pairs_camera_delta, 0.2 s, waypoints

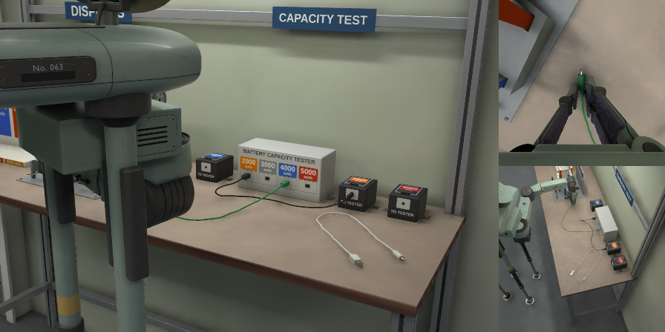R -279 49 1618, -2 96 29, 99 -2 12, 11. Base. Camera 1375, 2 -96 -28

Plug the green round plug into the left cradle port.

position x=+1 y=-38 z=-11 rotation rx=+6.8 ry=+2.7 rz=+1.2 grip=-11 | base forward=+0 left=+0 turn_left=+0.0
